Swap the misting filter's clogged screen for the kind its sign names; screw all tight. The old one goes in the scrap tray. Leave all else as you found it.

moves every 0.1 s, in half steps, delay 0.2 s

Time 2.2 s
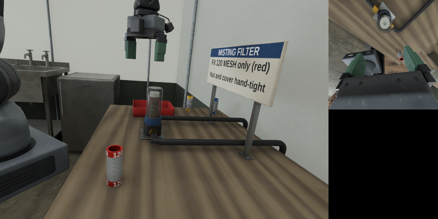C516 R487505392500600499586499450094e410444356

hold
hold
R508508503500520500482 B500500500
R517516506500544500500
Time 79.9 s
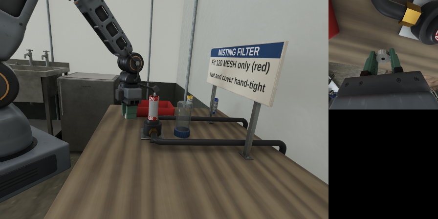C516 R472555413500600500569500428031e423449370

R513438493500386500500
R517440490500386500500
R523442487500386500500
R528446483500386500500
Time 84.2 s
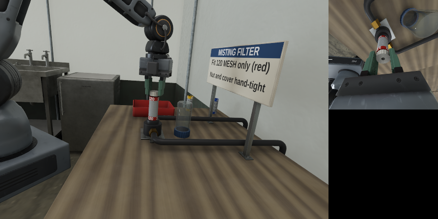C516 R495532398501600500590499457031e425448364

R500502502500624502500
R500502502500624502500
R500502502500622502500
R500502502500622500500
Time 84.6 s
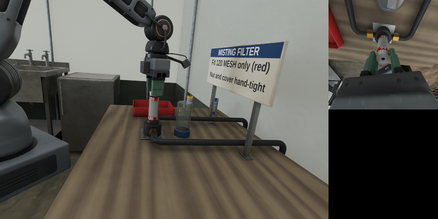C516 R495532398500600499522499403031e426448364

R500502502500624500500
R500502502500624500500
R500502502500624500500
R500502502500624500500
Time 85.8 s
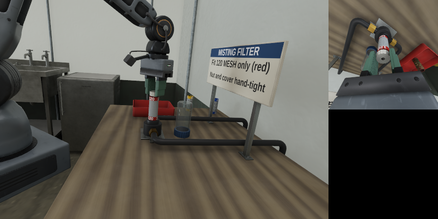C516 R496532399500600500432500573031e426448364

hold
hold
R500502502500498500512
hold
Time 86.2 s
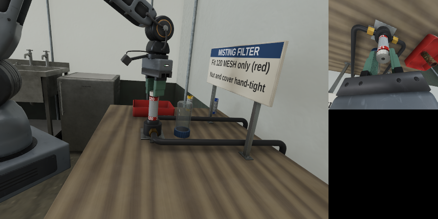C516 R496532399500600500436500577031e426448364

hold
hold
R500500498500492500500
R500500498500450500500
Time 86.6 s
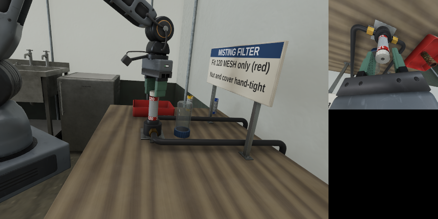C516 R496532399500600500436500577043e426448364

R500500500500404500500
R500500500500380500500
R500500500500378500500
R500500500502376500500
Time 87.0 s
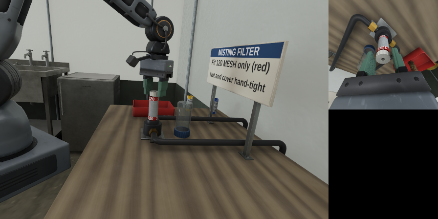C516 R496532399500600500405500530043e426448364

R500498500502376500500
R500498500500376500500
R500500500500376500500
R500500500500376500500
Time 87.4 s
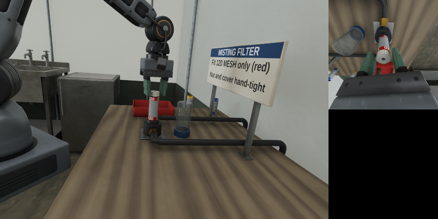C516 R496532399500600500417500444043e426448364

R500500500500378500500
R500500500500376500500
R500500500500376500500
R500500498502376500500
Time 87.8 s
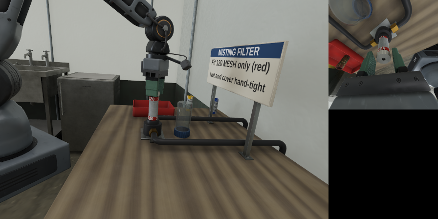C516 R496532399500600500491500400043e426448364

R500500500502376500500
R500500500500376500500
R500500500500376500500
R500500500500376500500
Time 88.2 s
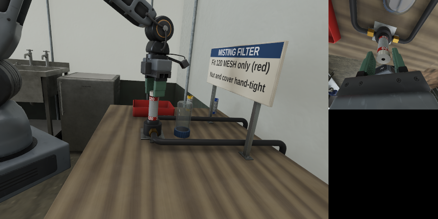C516 R496532399500600500572500431043e426448364

R500500500500378500500
R500500500500376500500
R500500500500384500478
R500500500502426500500
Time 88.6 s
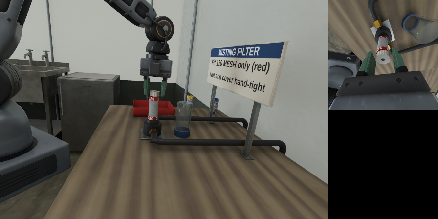C516 R496532399500600500599500514043e426448364

hold
R500498498500496500500
hold
R500500500
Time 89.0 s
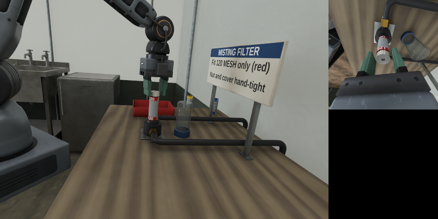C516 R496532398500600500589500545033e426448364

hold
hold
R500500500500550500500
R500500500500600500500
R500500500498622500500
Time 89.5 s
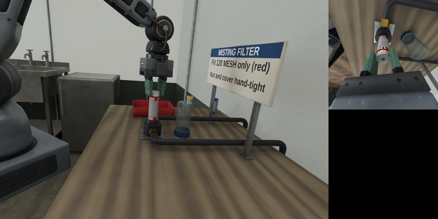C516 R496532398500600500591500542032e426448364

R500500500498622500500
R500500500500622500500
R500500500500624500500
R500500500498624500500
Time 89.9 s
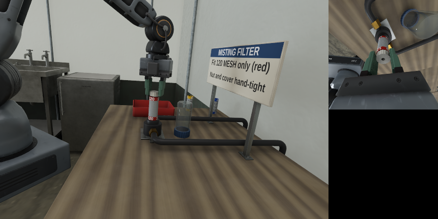C516 R496532398500600500591500458032e426448364

R500500500498624500500
R500500500500624500500
R500500500500624500500
R500500500500624502500
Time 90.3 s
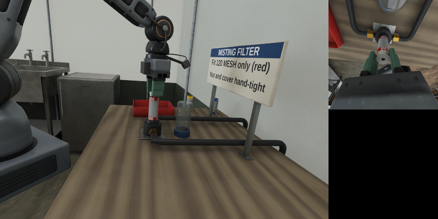C516 R496532398500600500524500403032e426448364

R500500500500624502500
R500500500500624502500
R500500500500624502500
R500500500500624502500
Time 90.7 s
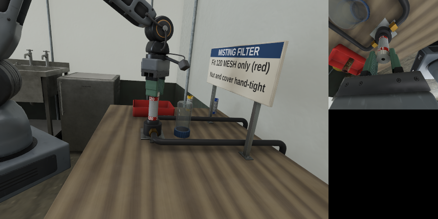C516 R496532398500600500439500421032e426448364

R500500500498622502500
R500500500498622502500
R500500500500624502500
R500500500500624502500
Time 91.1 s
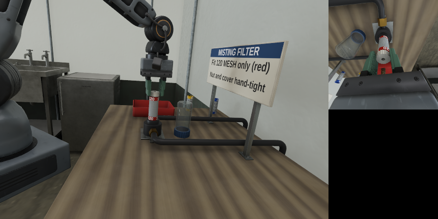C516 R496532398501600500400501497032e426448364

R500500500500616502500
R500500500500574502500
R500500500500528502500
hold
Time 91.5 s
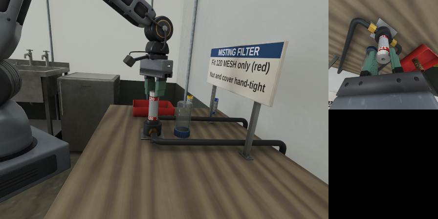C516 R496532398501600500431501572032e426448364

hold
R500500500500500502511
hold
hold
hold
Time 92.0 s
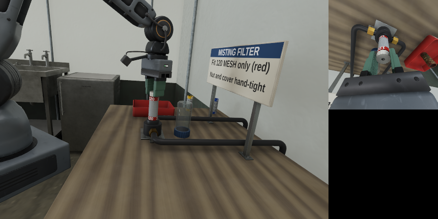C516 R496532398501600500435501576033e426448364

hold
hold
R500500500500492500500
R500500500500452500500
R500500500500406500500
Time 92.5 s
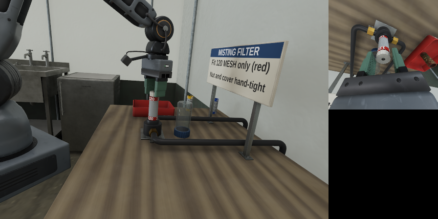C516 R496532398500600500434500576043e426448364

R500500500500382500500
R500500500502376500500
R500500500502376500500
R500500500500378500500
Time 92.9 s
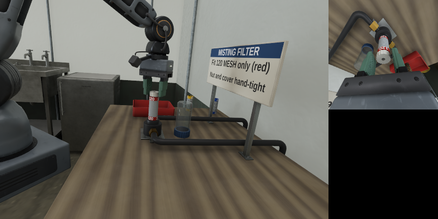C516 R496532398500600500402500519043e426448364

R500500500500376500500
R500500502500376500500
R500500500500376500500
R500500500500378500500
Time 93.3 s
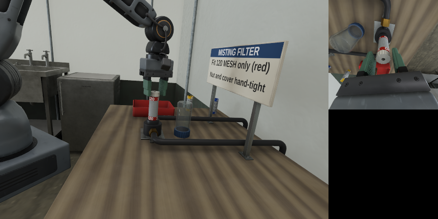C516 R496532398500600500424500435043e426448364

R500500500500378500500
R500500500502376500500
R500500500502376500500
R500500500500376500500
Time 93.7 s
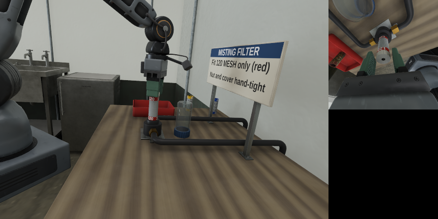C516 R496532399500600500502500400043e426448364

R500500500500376500500
R500500500500378500500
R500500500500378500500
R500500500500376500500
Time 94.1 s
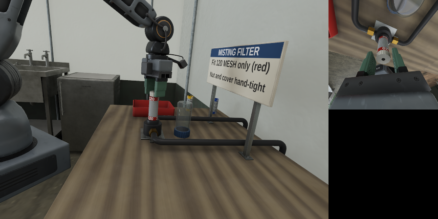C516 R496532399500600500580500440043e426448364

R500500500500376500500
R500500500502386500478
R500500500502426500500
hold
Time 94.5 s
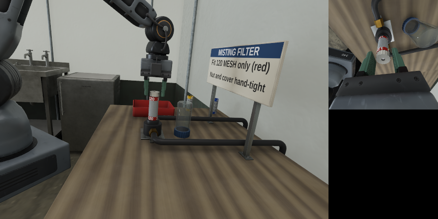C516 R496532398500600500599500513043e426448364

hold
hold
hold
hold
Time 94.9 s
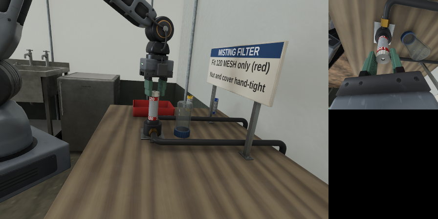C516 R495532398500600500590500544032e426448364

hold
R500500500500548500500
R500500500498598500500
R500500500498622500500
R500500500498624500500
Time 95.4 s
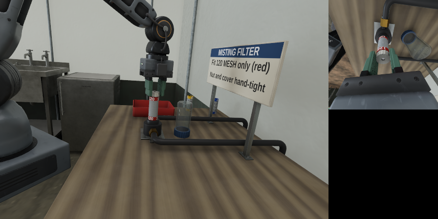C516 R496532398500600500597500522031e426448364

R500500500498624500500
R500500500498622500500
R500500500498622502500
R500500500498624502500
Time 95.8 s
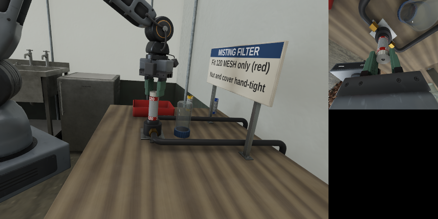C516 R496532398500600500579500438031e426448364

R500500500498624502500
R500500500500624502500
R500500500500624502500
R500500500500624502500
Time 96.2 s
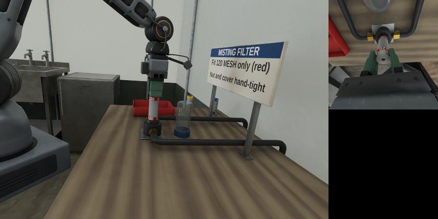C516 R496532398500600500513500401031e426448364

R500500500500624502500
R500500500500624502500
R500500500500624502500
R500500500500624502500
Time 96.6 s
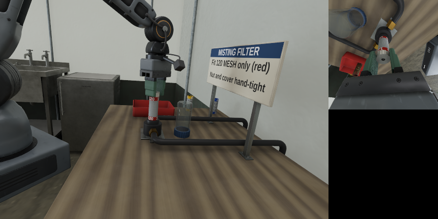C516 R496532398501600500423500436031e426448364

R500500500500624502500
R500500502500624502500
R500500502500624502500
R500500502500614502500
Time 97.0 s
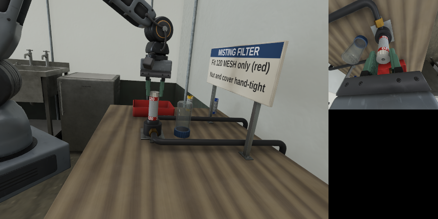C516 R496532398501600500402501520031e426448364

R500500500500574502500
hold
hold
R500500500502500502500
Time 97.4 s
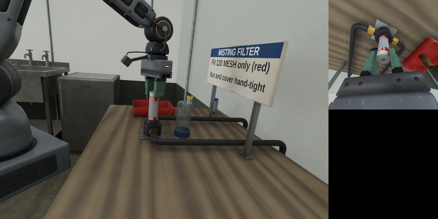C516 R495532398501600499435501576031e426448364

hold
hold
R500500500502500502512
hold
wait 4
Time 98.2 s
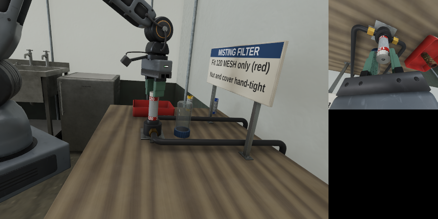C516 R496532398500600500435500576041e426448364

R500500502500492500500
R500500500500454500500
R500500500500410500500
R500500500500388500500
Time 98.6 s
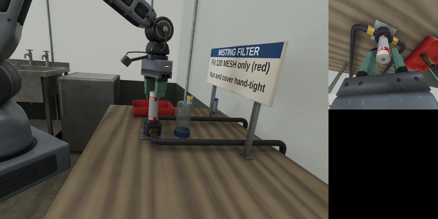C516 R496532398500600500426500567043e426448364

R500500500500384500500
R500500500500384500500
R500500500500384500500
R500500500502382500500
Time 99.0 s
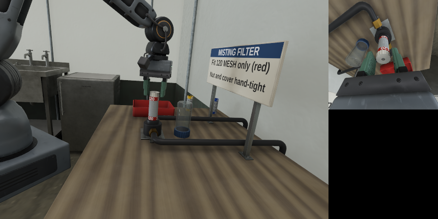C516 R496532398500600500400500492043e426448364

R500500500502382500500
R500500500500384500500
R500498500500384500500
R500500500500384500500
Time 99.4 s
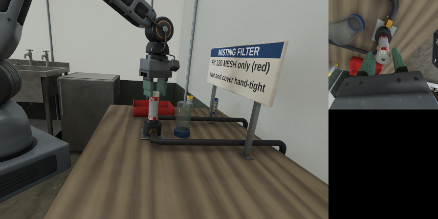C516 R496533398500600500432500426043e426448364

R500500500500384500500
R500500500500382500500
R500500500500382500500
R500500500500384500500
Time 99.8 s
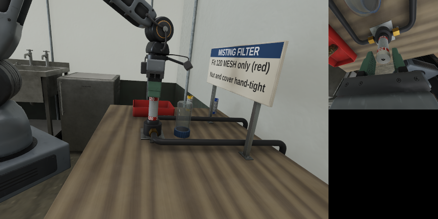C516 R496532398500600500521500402043e426448364

R500500500500384500500
R500500500502384500500
R500500500502384500500
R500500500500382500500
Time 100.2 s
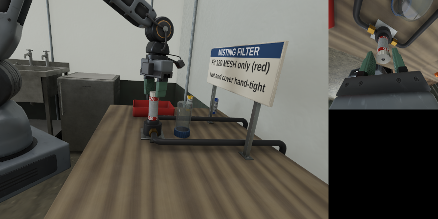C516 R496532398500600500587500450043e426448364

R500498500500382498500
R500500500500384500500
R500500500500392500478
R500500500500430500500
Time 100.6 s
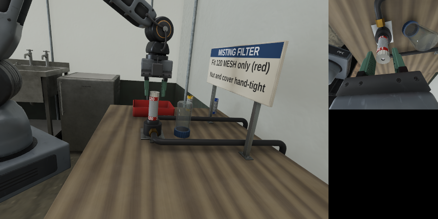C516 R495532398500600500595500532043e426448364

R500500500500472500500
hold
hold
hold
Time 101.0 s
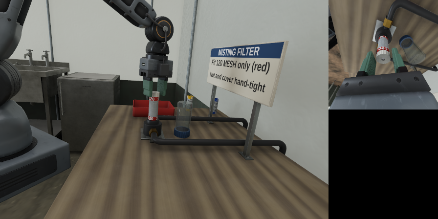C516 R496532398500600500580500560033e426448364

hold
hold
R500500500500546500500
R500500500500590500500
R500500500500610500500
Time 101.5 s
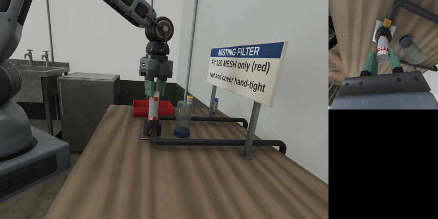C516 R496532398500600500580500560031e426448364

R500500500500612500500
R500500500500612500500
R500500500500612500500
R500500500500612500500
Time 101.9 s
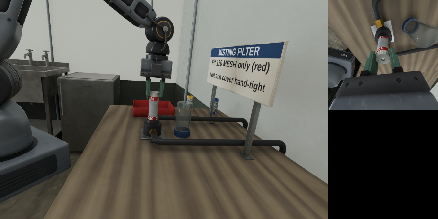C516 R496532398500600500598500482031e426448364

R500500500498612500500
R500500500498612500500
R500500500500612500500
R500500500500612500500
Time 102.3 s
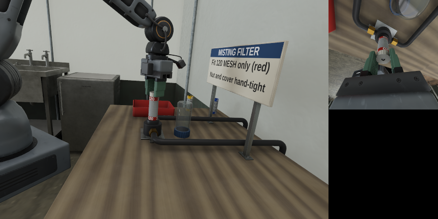C516 R496533398500600500563500423031e426448364

R500500500500612502500
R500500500500612502500
R500500500500612502500
R500500500500612500500
